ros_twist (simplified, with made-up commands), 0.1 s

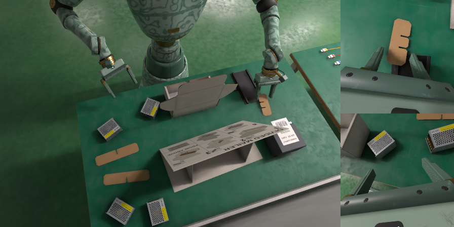R 375 -299 892, 65 29 -71, 41 -91 1, 110. L 554 353 829, 49 -5 -87, -12 -99 -1, 62. Base. Camera 933 -259 1737, -41 14 -90, 27 96 3

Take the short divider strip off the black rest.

right_twist: {linear: {x: 0.000, y: 0.000, z: 0.000}, angular: {x: 0.00, y: 0.00, z: 0.00}}
right_gripper: {position: 0.110}
left_twist: {linear: {x: 0.001, y: 0.000, z: -0.005}, angular: {x: 0.00, y: 0.00, z: 0.00}}
left_gripper: {position: 0.040}
cmd_vel: {linear: {x: 0.000, y: 0.000}, angular: {z: 0.00}}
